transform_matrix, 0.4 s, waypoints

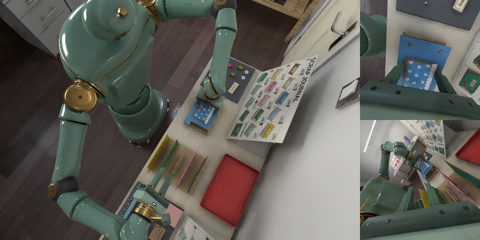R 518 -315 223, -4 94 -33, 77 -18 -61, 30. L 516 48 76, -1 1 -100, 100 0 -1, 75. Base. Camera 577 -314 920, -16 27 -95, 87 50 0
right matrix: 0.640 0.767 -0.043 0.518 0.283 -0.183 0.941 -0.315 0.714 -0.615 -0.334 0.223; gripper: 0.030
left matrix: 0.003 1.000 -0.006 0.516 1.000 -0.003 0.008 0.048 0.008 -0.006 -1.000 0.076; gripper: 0.075
base: 0.000 0.000 0.000

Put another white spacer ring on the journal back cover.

left matrix: 0.004 1.000 -0.005 0.516 1.000 -0.004 0.007 0.048 0.007 -0.005 -1.000 0.041; gripper: 0.067
